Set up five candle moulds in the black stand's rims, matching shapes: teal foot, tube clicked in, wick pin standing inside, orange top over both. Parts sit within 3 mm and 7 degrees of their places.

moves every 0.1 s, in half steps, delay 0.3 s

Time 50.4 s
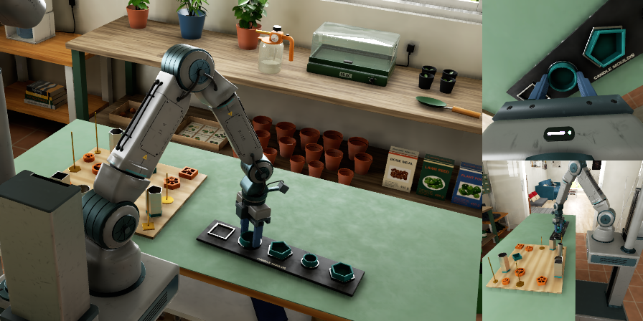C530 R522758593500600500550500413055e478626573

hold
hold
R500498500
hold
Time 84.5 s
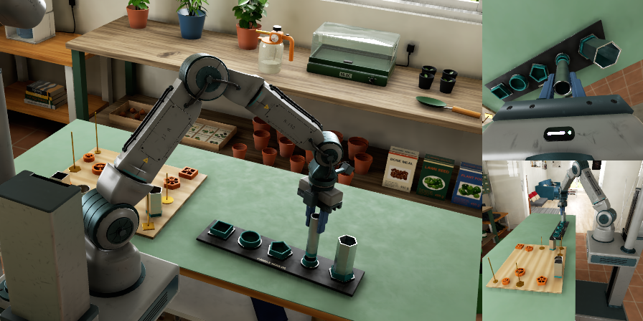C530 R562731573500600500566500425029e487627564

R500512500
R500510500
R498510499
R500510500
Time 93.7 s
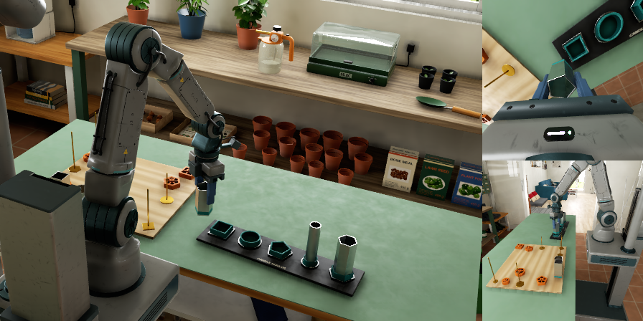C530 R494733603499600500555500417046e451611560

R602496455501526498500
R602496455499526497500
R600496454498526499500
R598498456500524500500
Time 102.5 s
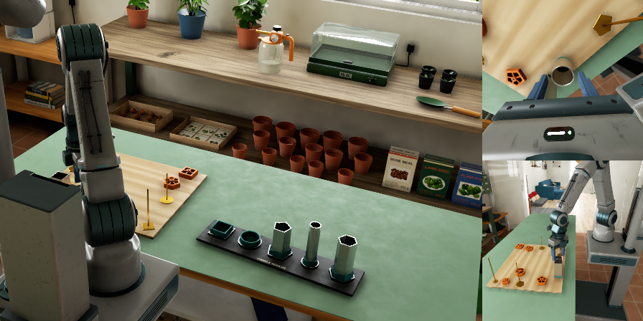C530 R398745624499600500550501413060e418618572

R500524500
R502512501502500501460
R502502501502500501460
R500500500500500500460
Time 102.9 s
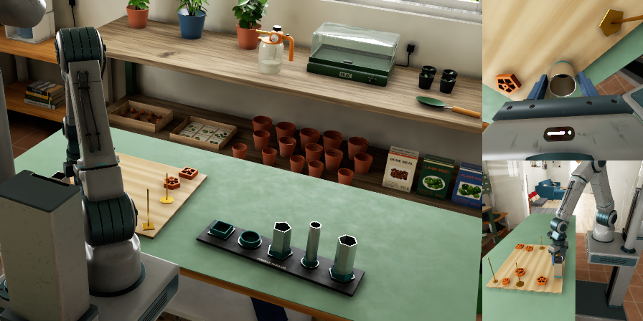C530 R398752624499600500550501413060e416621577

R500500500500500500490
R500500500500500500490
R500500500500500500490
hold
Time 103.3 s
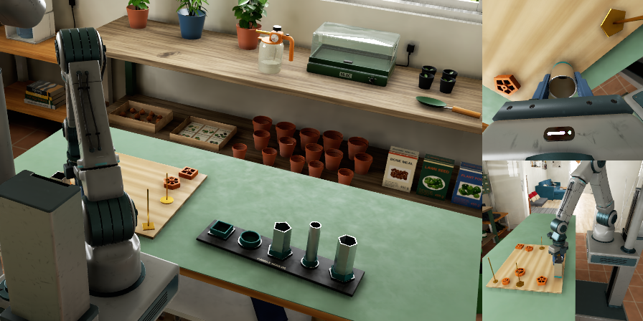C530 R398753624499600501550501413047e416621577

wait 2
R501480498
R503458499
R510426497
R519406497
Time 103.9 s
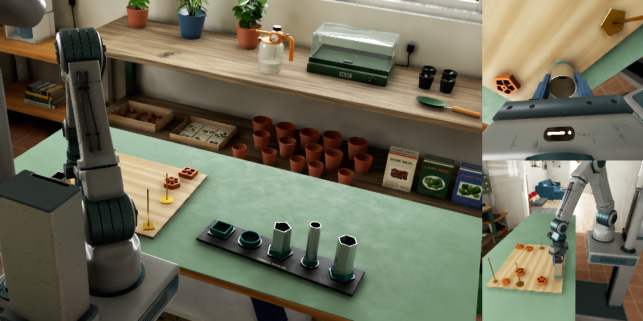C530 R398752624499600500550501413047e417621577

R533398492
R549404485
R568416480
R584428478
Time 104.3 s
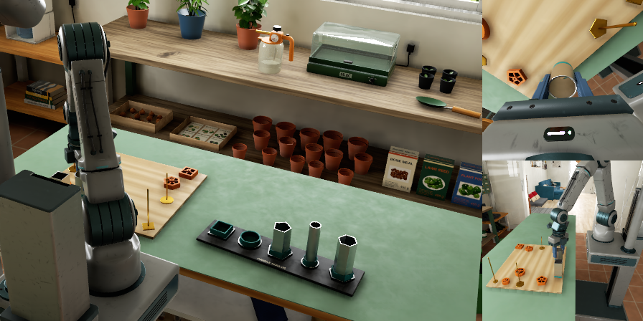C530 R402734623499600501550501413047e423613564

R599446475
R606460474
R612474470
R613484470
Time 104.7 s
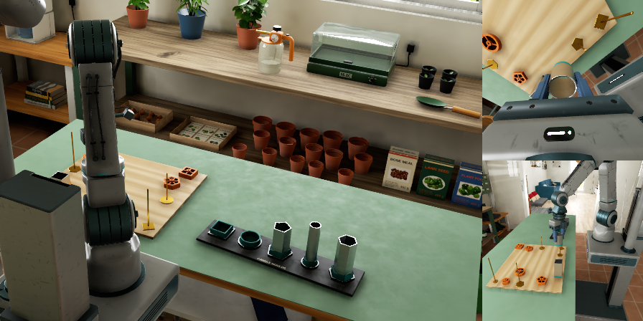C530 R418719619499600501550501413047e432607549

R615492471
R615498471
R614504469
R614510469
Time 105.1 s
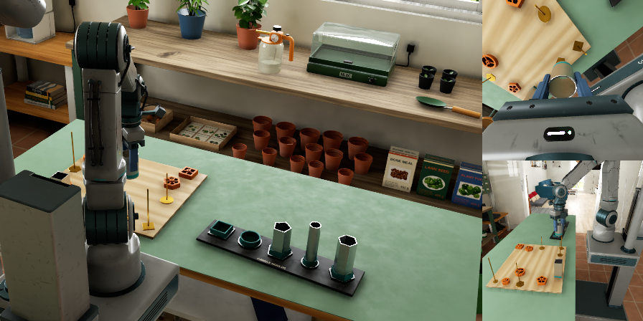C530 R441715613499600501550501413047e438606541

R615512471
R615514471
R615514471
R613514470
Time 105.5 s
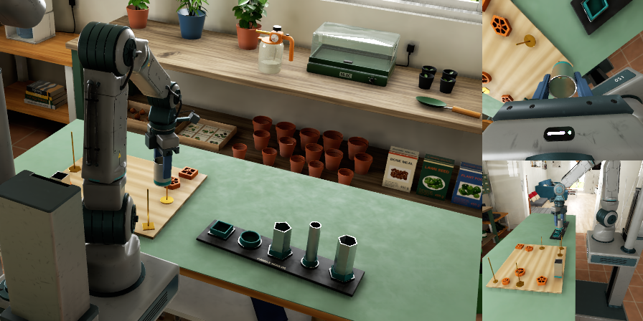C530 R465717607499600501550501413047e441606540

R615514473
R613516470
R613520470
R611528472
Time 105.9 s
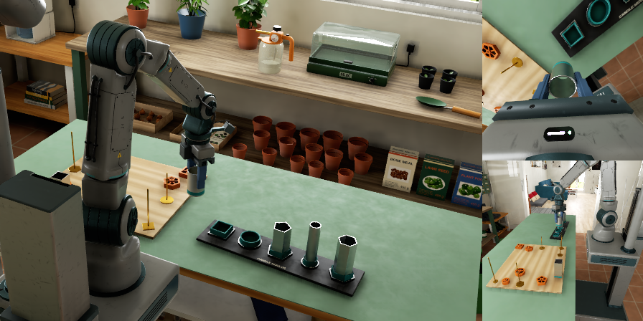C530 R488720601499600501550501413047e445607547

R604544473
R593560477
R570574481
R548580489
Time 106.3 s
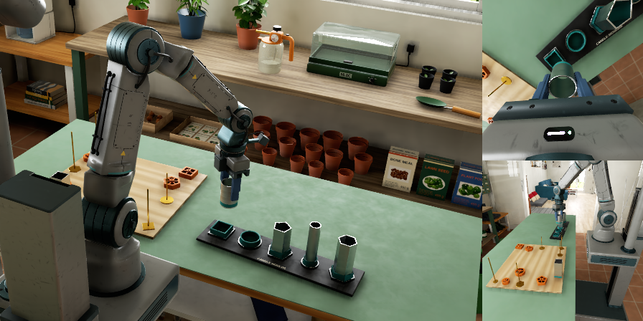C530 R511726595499600501550501413047e455611558

R522568494
R508548497
R501524498
hold
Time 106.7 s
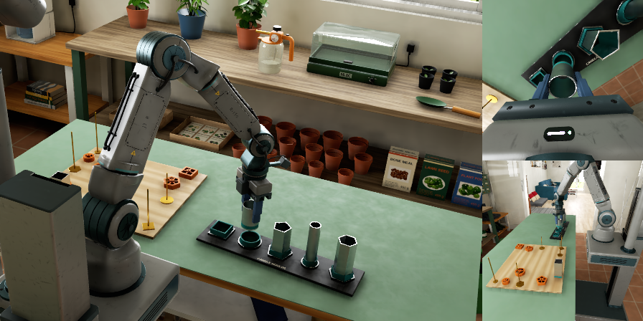C530 R522741592499600500550501413047e467619568

R499500502500502500500
hold
hold
hold
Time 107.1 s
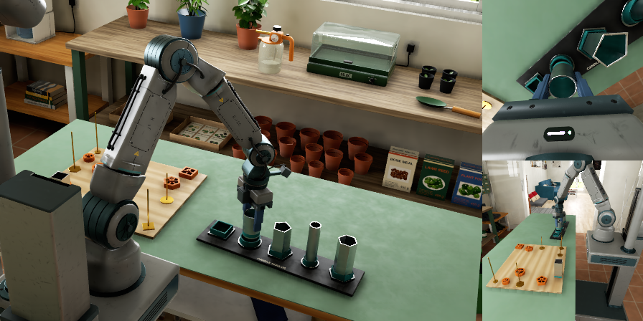C530 R522744592500600501549501413047e469620569

R499504502
R498508504e498508514
R498510504498498499500e498508514
R499510502
R500510500500500500500
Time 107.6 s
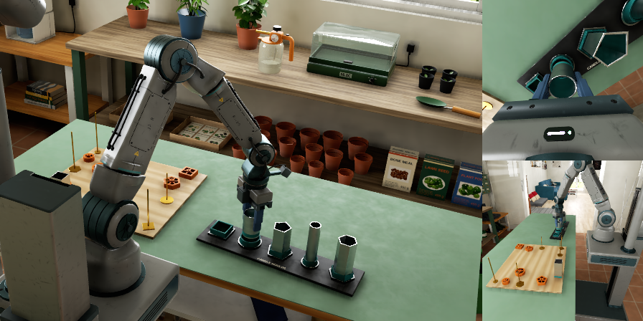C530 R522745592500600501549501413047e468620570

R501512498
R500512500
R500510500
R500510500
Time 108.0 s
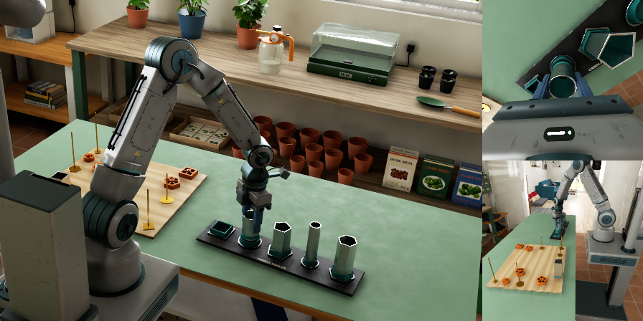C530 R522747593500600500550500413047e469622572

R500510500
R500512500
R500512500
R500510500
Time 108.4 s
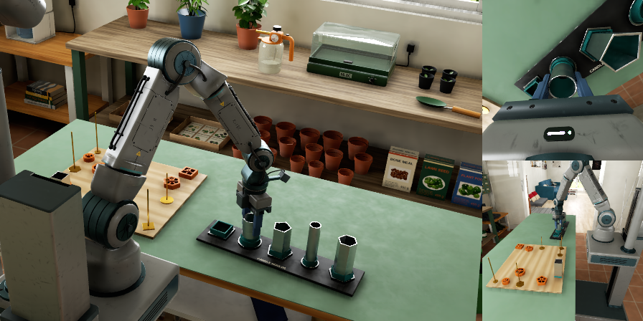C530 R522749593500600500549500413047e471623573

R500510500
R500514500
R500520500
R500524500
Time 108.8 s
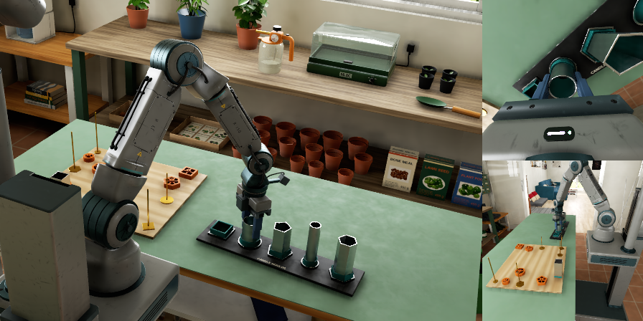C530 R522751593500600500549500413047e472623574

R502500501
R500498500
R500500500
hold
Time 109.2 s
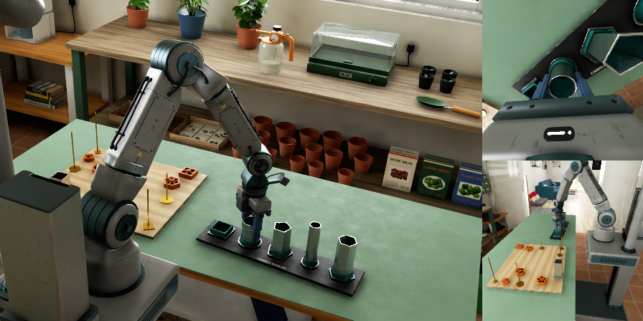C530 R522751593500600500549501413047e472623574

hold
hold
R500500500500500500510
hold
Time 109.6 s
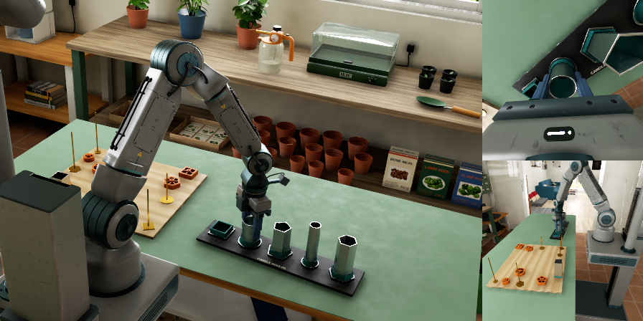C530 R522751593500600500549500413047e472623573

hold
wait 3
R500480500
R498458499
R496430500
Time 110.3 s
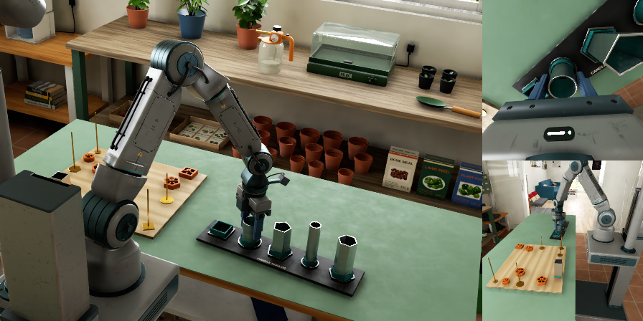C530 R522751593500600500549500413057e472623573

R488416504500498500500
R470414510500496500500
R446424515499492502500
R420444522499488502500
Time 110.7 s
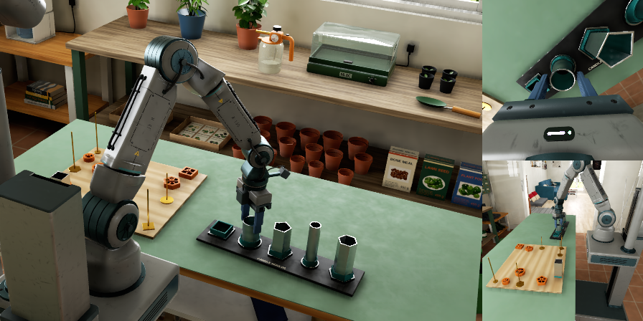C530 R522741593500600500549500413057e465618568

R401460525500486500495
R389476528500484500500
R385486529500484500500
R384492531499484502500
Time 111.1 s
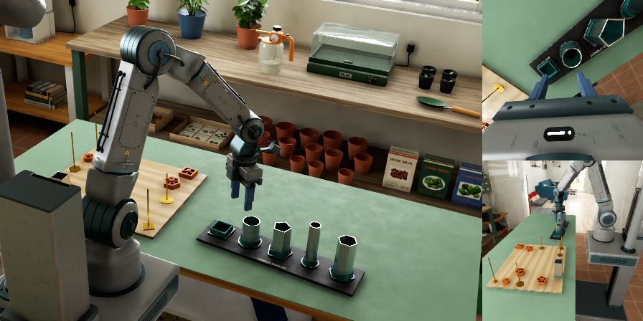C530 R509727596499600500555501416057e453611557

R384492531499484502500
R385492529500482500500
R385494529500482500500
R387494530499484502500
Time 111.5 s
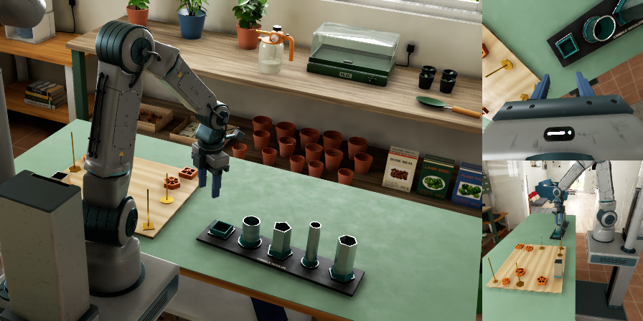C530 R486724602500600500564500423052e445607549

R386494531499484502500
R384492531499484502500
R384492531502482501500
R387492530502482501500
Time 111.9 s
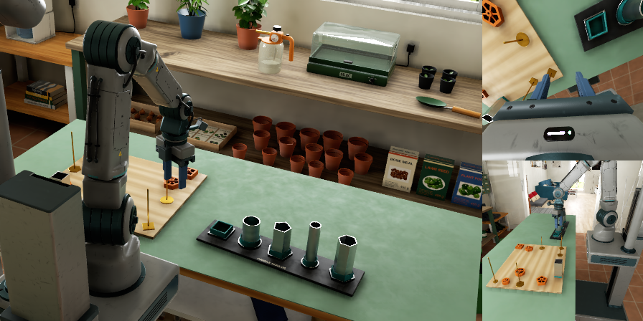C530 R462723608500600500573500431052e440606545

R387494530499484502500
R385494529499484502500
R384494531500484500500
R384492531502482501500
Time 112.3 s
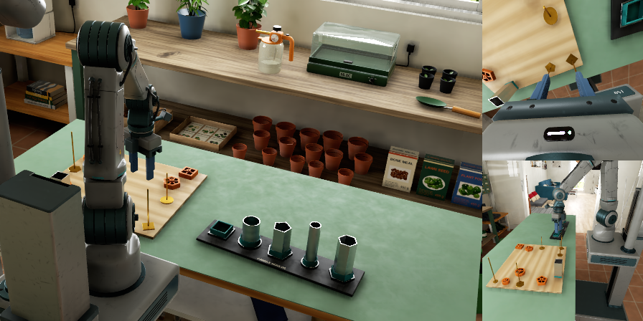C530 R438721614500600500581500441052e436607547

R386492531501484503500
R387494530499484502500
R387496530500484500500
R389504528502484501500e453518541
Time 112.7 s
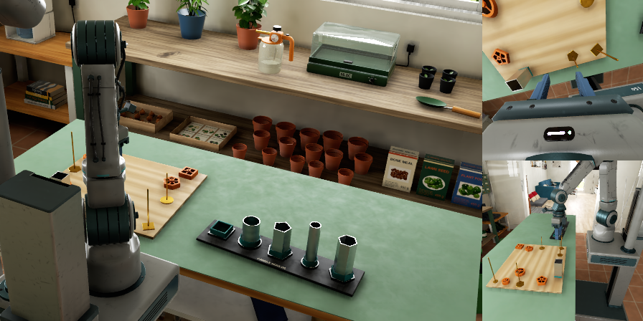C530 R414720620500600500587500451052e430608553

R396516527501484503500
R421536520499488502500
R447552513500492500500
R474554507
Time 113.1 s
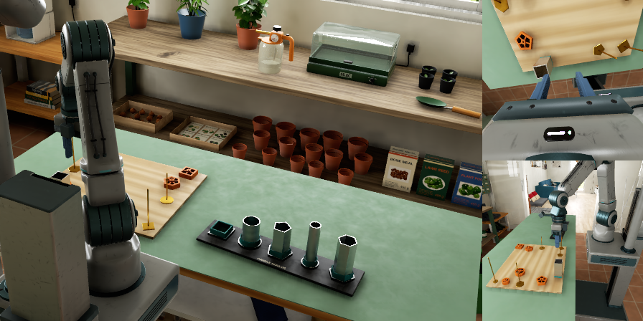C530 R392720626500600500592500461052e421612561

R490544503
R500526500
hold
hold
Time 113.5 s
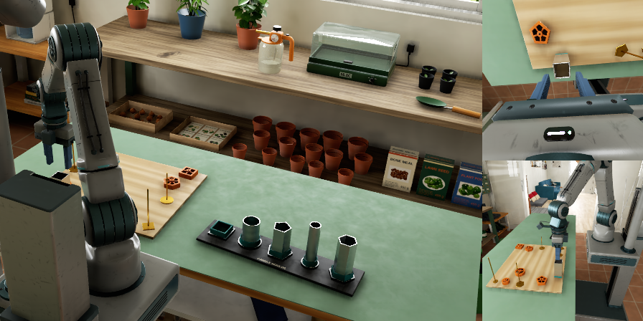C530 R381729628500600500594500465052e416617569

hold
R502514501
R503530499502500501500
R501544498
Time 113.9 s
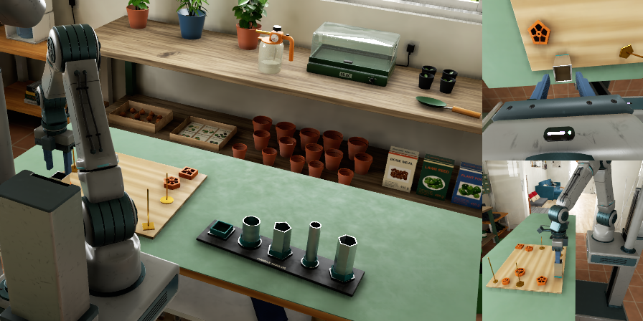C530 R382732628500600500594500465052e415617570

R501548498
R501546498
R500538500
R500524500
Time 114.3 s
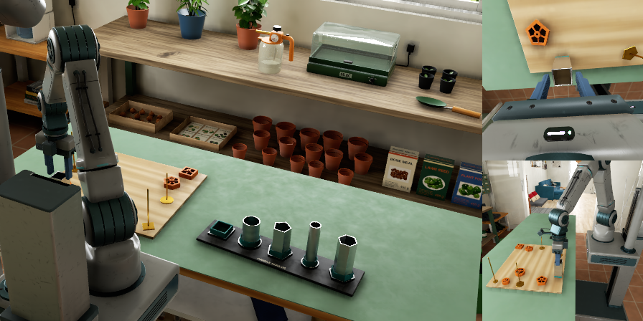C530 R382738628500600500594501465052e413619573

R500512500500498500460
R500502500500498500460
R500498500499500502461
hold
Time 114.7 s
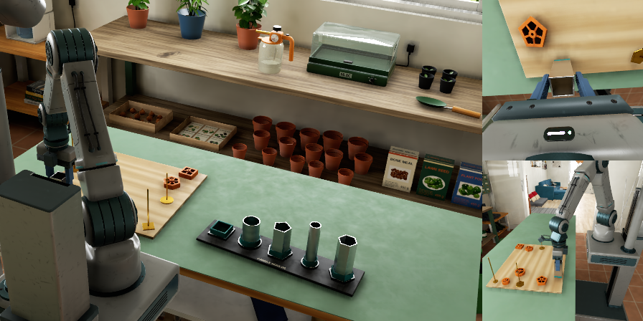C530 R382745628500600500594501465049e412622576

R502498501
hold
hold
hold
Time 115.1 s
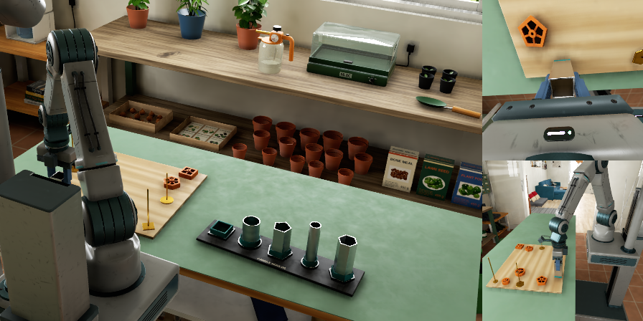C530 R382745628499600500594501466039e412622576

hold
R500482500
R503460499
R510428497
R519408495
R533400492
